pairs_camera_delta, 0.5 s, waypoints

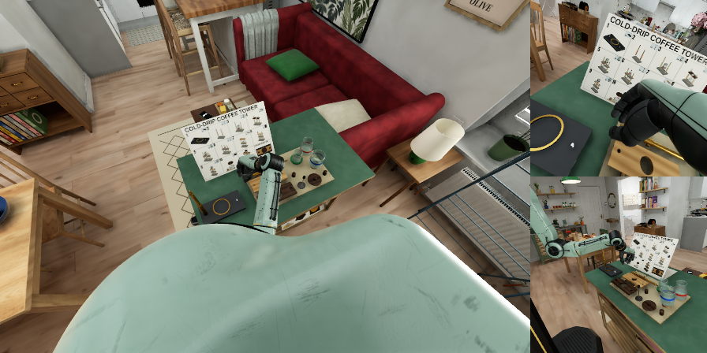R -100 0 965, -24 59 77, -46 -77 45, 18, tips 19 38 149, 31 75 150, 8 75 150, -13 48 80. Camera 953, 0 -50 -86

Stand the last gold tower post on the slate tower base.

position x=+131 y=-79 z=+95 rotation rx=+6.8 ry=+12.6 rz=-6.0 grip=+1 thumb thumb_x=+0 thumb_y=+0 thumb_z=+0 index index_x=+0 index_y=+0 index_z=+0 middle middle_x=+0 middle_y=+0 middle_z=+0 ring ring_x=+0 ring_y=+0 ring_z=+0
